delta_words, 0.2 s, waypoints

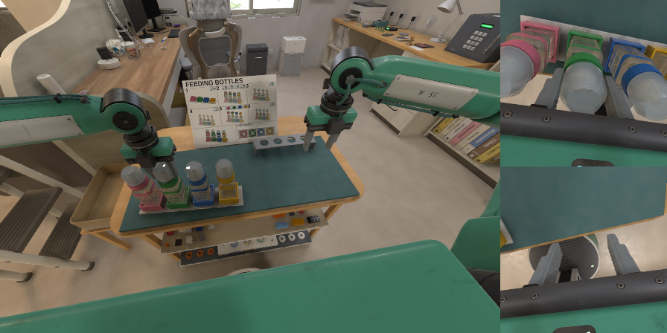R 204 343 373, 0 100 1, 100 0 10, 61. L -256 396 307, 0 100 0, 99 0 11, 51. Base. Camera 1282, 0 76 64, 100 0 0

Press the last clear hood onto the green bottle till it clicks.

R near 1 tipaway 0 L up 14 near 1 tipaway 0 close 11 B500500500
